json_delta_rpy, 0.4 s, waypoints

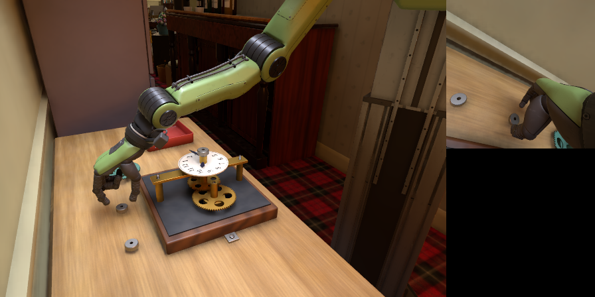R 595 -400 37, 0 1 -100, 82 -58 0, 25, tips 15 19 124, 15 74 125, 7 44 74, -10 40 66. Base. Camera 848 127 430, -67 -59 -44, -67 75 1

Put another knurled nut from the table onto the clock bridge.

{"arm": {"position": {"x": -2.0, "y": 0.0, "z": -22.5}, "rotation": {"roll": -0.3, "pitch": -0.1, "yaw": 1.5}, "thumb": {"thumb_x": 0.0, "thumb_y": -0.2, "thumb_z": 0.1}, "index": {"index_x": -0.1, "index_y": 0.0, "index_z": 0.0}, "middle": {"middle_x": 0.0, "middle_y": 0.1, "middle_z": 0.0}, "ring": {"ring_x": 0.0, "ring_y": 0.0, "ring_z": 0.1}}}
